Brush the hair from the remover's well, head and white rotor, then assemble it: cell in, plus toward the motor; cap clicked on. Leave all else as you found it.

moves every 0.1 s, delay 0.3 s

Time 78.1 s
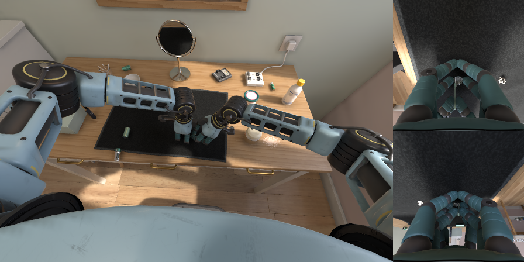C561 R501646325451587505490500401000t519493631i519506630m481508631r481492631e590584280 L486650328493600500510500600000t519504632i519492633m481483631r481516631e424561306 E506560

R504500500
R504500502
R501500502
R497500501
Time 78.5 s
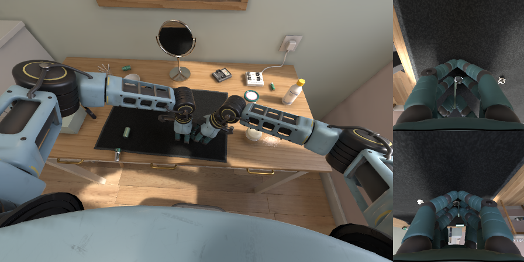C561 R501646325451587505490500401000t519493631i519506630m481508631r481492631e590584280 L486650328493600500510500600000t519504632i519492633m481484631r481516631e425561306 E506560

R494499500
R494499500
R498500499
R502500499
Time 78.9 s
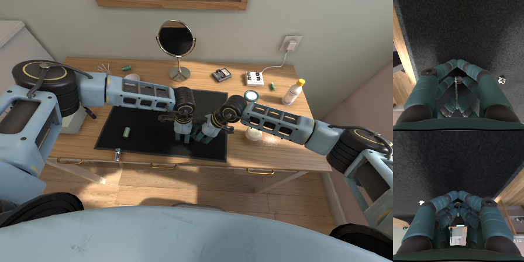C561 R501646326451587505490500401000t519493631i519506630m481508631r481492631e590584280 L486650328493600500510500600000t519504632i519492633m481484631r481516631e424561306 E506560

R505500498
R505500499
R502500499
R498499499
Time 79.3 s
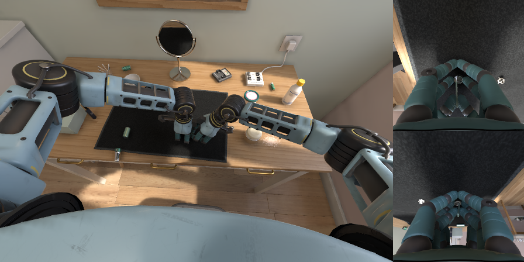C561 R500646326451587505490500401000t519493631i519506630m481508631r481492631e589584281 L486650328493600500510500600000t519504632i519492633m481484631r481516631e425561306 E506560

R495499499
R495499499
R498500499
R501500499
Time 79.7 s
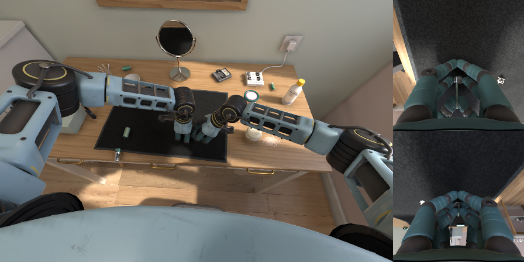C561 R501646326451587505490500401000t519493631i519506630m481508631r481492631e590584280 L486650328493600500510500600000t519504632i519492633m481484631r481516631e424561306 E506560

R504500499
R505500499
R502500499
R498500499
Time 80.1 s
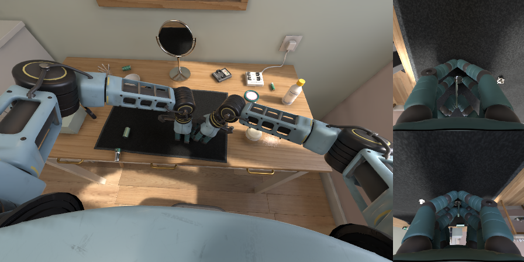C561 R500646326451587505490500401000t519493631i519506630m481508631r481492631e590584281 L486650328493600500510500600000t519504632i519492633m481484631r481516631e425561307 E506560

R495499500
R495500500
R498500500
R502500499
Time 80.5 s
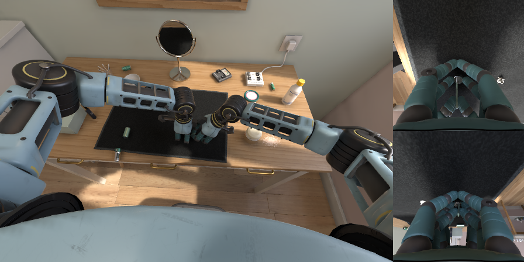C561 R501646326451587505490500401000t519493631i519506630m481508631r481492631e590584280 L486650328493600500510500600000t519504632i519492633m481484631r481516631e424561306 E506560

R505500498
R505500498
R502500499
R498499499
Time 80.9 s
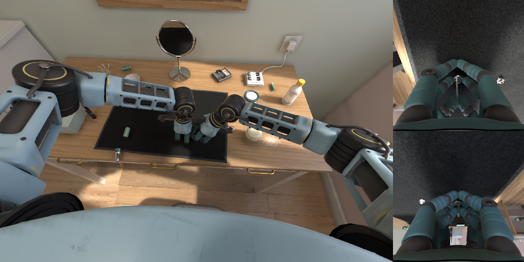C561 R501646326451587505490500401000t519493631i519506630m481508631r481492631e590584280 L486650328493600500510500600000t519504632i519492633m481484631r481516631e425561307 E506560

R495499500
R495499500
R498500499
R502500499
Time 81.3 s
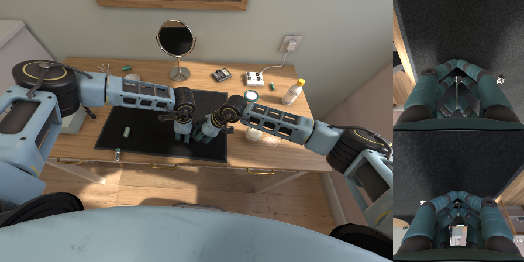C561 R501646326451587505490500401000t519493631i519506630m481508631r481492631e590584280 L486650328493600500510500600000t519504632i519492633m481484631r481516631e424561306 E506560

R504500500
R505500502
R502500502
R499500501
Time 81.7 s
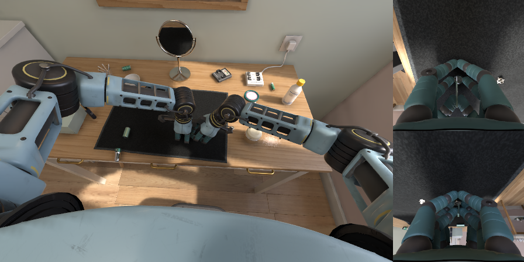C561 R500646326451587505490500401000t519493631i519506630m481508631r481492631e590584280 L486650328493600500510500600000t519504632i519492633m481484631r481516631e425561306 E506560

hold
hold
R499499499
hold
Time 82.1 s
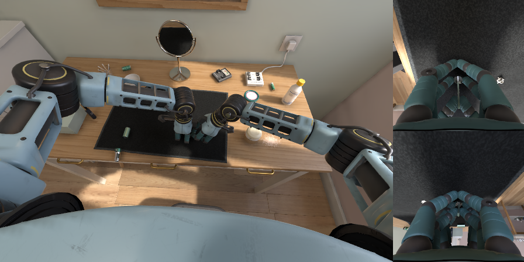C561 R501646326451587505490500401000t519493631i519506630m481508631r481492631e590584280 L486650328493600500510500600000t519504632i519492633m481484631r481516631e424561306 E506560

hold
R498500499
R496500500
R498500499
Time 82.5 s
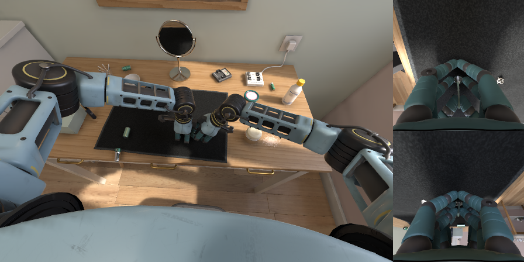C561 R501646326451587505490500401000t519493631i519506630m481508631r481492631e589584280 L486650328493600500510500600000t519504632i519492633m481484631r481516631e424561306 E506560

R501500499
R505500498
R505500499
R502500499
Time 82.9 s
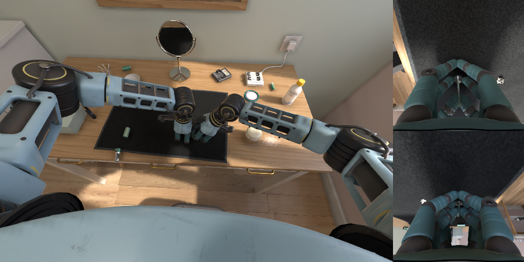C561 R500646327451587505490500401000t519493631i519506630m481508631r481492631e589584281 L486650328493600500510500600000t519504632i519492633m481484631r481516631e424561306 E506560

R498499500
R496499499
R495499500
R498500499
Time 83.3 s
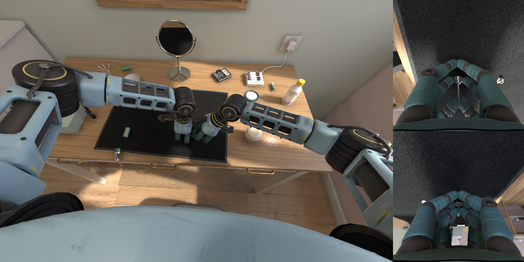C561 R501646326451587505490500401000t519493631i519506630m481508631r481492631e590584280 L486650328493600500510500600000t519504632i519492633m481484631r481516631e424561306 E506560

R501500499
R504500498
R505500498
R502500499
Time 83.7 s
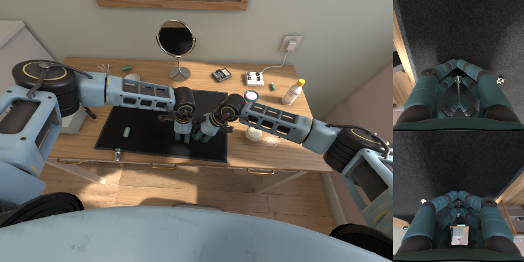C561 R500646327451587505490500401000t519493631i519506630m481508631r481492631e589584281 L486650328493600500510500600000t519504632i519492633m481484631r481516631e424561306 E506560

R499500500
R495500500
R495500500
R497500499
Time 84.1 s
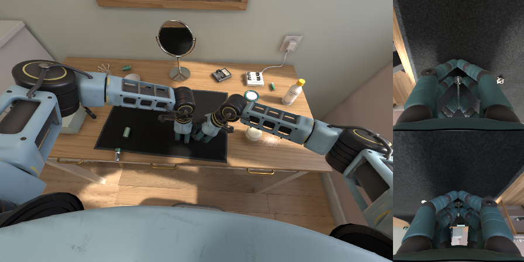C561 R501646326451587505490500401000t519493631i519506630m481508631r481492631e590584280 L486650328493600500510500600000t519504632i519492633m481484631r481516631e424561306 E506560

R501500498
R504500498
R505500499
R502500499
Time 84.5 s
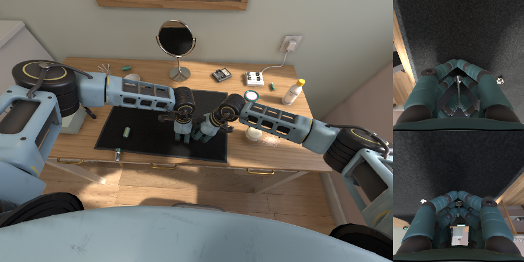C561 R500646327451587505490500401000t519493631i519506630m481508631r481492631e589584281 L486650328493600500510500600000t519504632i519492633m481484631r481516631e424561306 E506560

R499499500
R496499500
R495499500
R498500499
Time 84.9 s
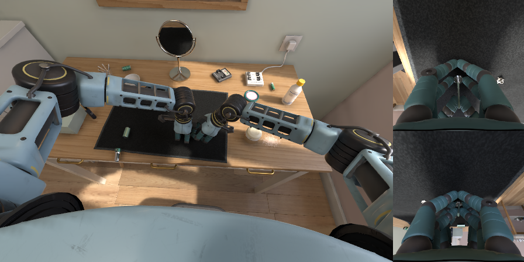C561 R501646326451587505490500401000t519493631i519506630m481508631r481492631e590584280 L486650328493600500510500600000t519504632i519492633m481484631r481516631e424561306 E506560

R501500499
R505500500
R506500501
R503500501
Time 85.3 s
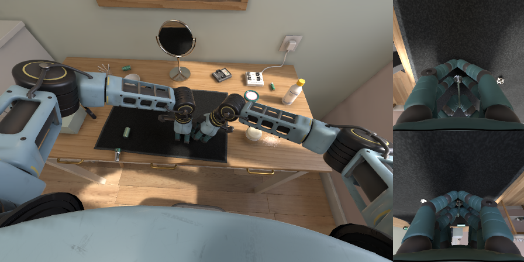C561 R500646327451587505490500401000t519493631i519506630m481508631r481492631e589584281 L486650328493600500510500600000t519504632i519492633m481484631r481516631e425561306 E506560

R499500501
R496499500
R495499500
R498500499
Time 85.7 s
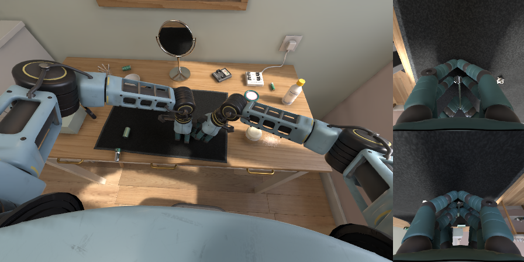C561 R502646327451587505490500401000t519493631i519506630m481508631r481492631e590584280 L486650328493600500510500600000t519504632i519492633m481484631r481516631e424561306 E506560

R501500499
R504500499
R504500499
R502500499
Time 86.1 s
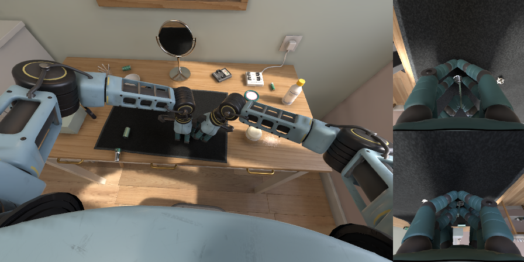C561 R501646327451587505490500401000t519493631i519506630m481508631r481492631e589584281 L486650328493600500510500600000t519504632i519492633m481484631r481516631e425561306 E506560

R498500499
R496499499
R495499499
R498500499
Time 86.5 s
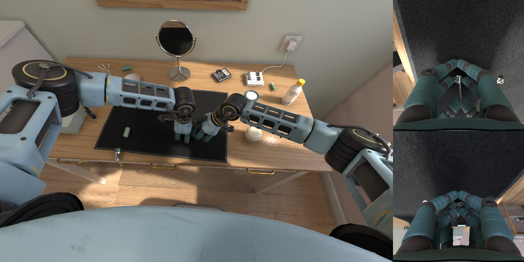C561 R502646327451587505490500401000t519493631i519506630m481508631r481492631e590584280 L486650328493600500510500600000t519504632i519492633m481484631r481516631e424561306 E506560

R501500499
R504500499
R505500499
R502500499
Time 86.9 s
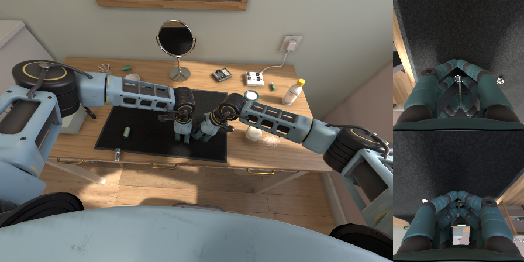C561 R501646327451587505490500401000t519493631i519506630m481508631r481492631e589584281 L486650328493600500510500600000t519504632i519492633m481484631r481516631e425561307 E506560

R499500499
R496500500
R495499500
R498499499
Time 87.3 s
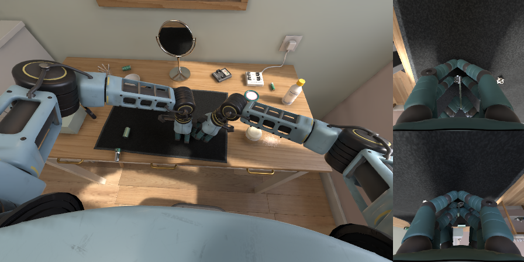C561 R502646327451587505490500401000t519493631i519506630m481508631r481492631e590584280 L486650328493600500510500600000t519504632i519492633m481484631r481516631e424561306 E506560

R501499499
R504500498
R505500499
R502500499
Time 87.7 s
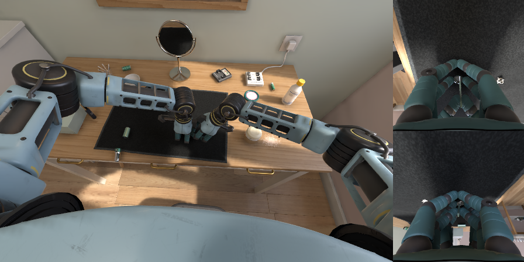C561 R500646327451587505490500401000t519493631i519506630m481508631r481492631e589584281 L486650328493600500510500600000t519504632i519492633m481484631r481516631e425561306 E506560

R498499499
R495499499
R495499500
R498500499
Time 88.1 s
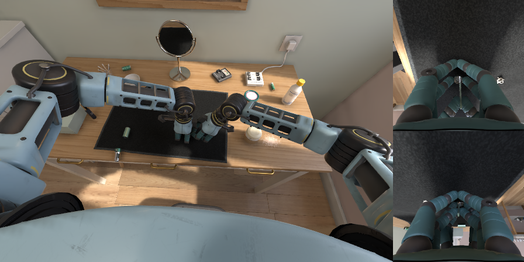C561 R502646327451587505490500401000t519493631i519506630m481508631r481492631e589584280 L486650328493600500510500600000t519504632i519492633m481484631r481516631e424561306 E506560

R502500499
R504498498
R504495498
R504492498
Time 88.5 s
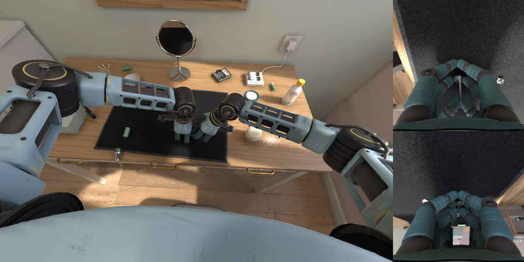C561 R500646327451587505490500401000t519493631i519506630m481508631r481492631e589584281 L486650328493600500510500600000t519504632i519492633m481484631r481516631e425561306 E506560

R504490498
R506489497
R507488496
R506491496
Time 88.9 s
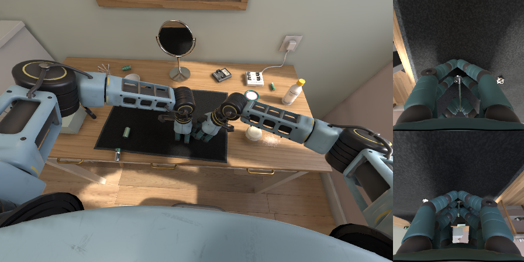C561 R502645327451587505490500401000t519493631i519506630m481508631r481492631e590583280 L486650328493600500510500600000t519504632i519492633m481484631r481516631e424561306 E506560

hold
hold
hold
R510494498e508493499
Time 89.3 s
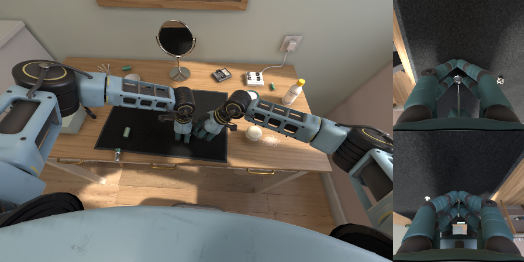C561 R504641326451587505490500401000t519493631i519506630m481508631r481492631e593582280 L486650328493600500510500600000t519504632i519492633m481484631r481516631e424561306 E506560

R522487497500500499500 Lt500499498i500504497m500503499r500496499
R540477495 Lt500511499i500493498m500497499r500503499
R553470494 Lt500518499i500486499m500494500r500507500
R561466493500500499500 Lt500517500i500486500m500493500r500507500
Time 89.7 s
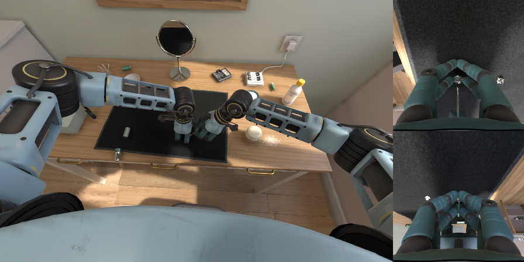C561 R505640326451587505490500401000t519493631i519506630m481508631r481492631e595580279 L486650328493600500510500600000t519504632i519492633m481484631r481516631e424561306 E506560

R563465492 Li500490500m500495500
R554469494
R542476495499499499500 L499498500r500501500
R525486496 L499494500
